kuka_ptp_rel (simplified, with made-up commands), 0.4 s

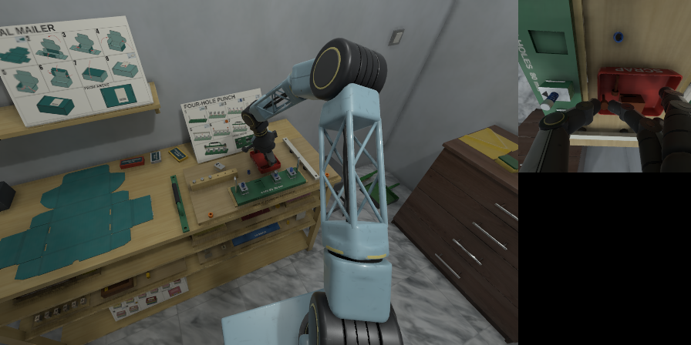R joints 20 47 29 92 -47 52 24, 800 -74 884, 4 -25 -97, 99 15 1, 9, tips 0 -18 175, 30 100 175, 0 14 177, -30 101 174. Torso joints 482. Camera 19 182 1635, 68 -18 -71, -25 -97 0

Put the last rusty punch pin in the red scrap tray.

PTP_REL {A1 -0.29, A2 0.68, A3 -0.48, A4 -0.13, A5 -0.30, A6 -0.57, A7 0.27}
GRIP(0.0)
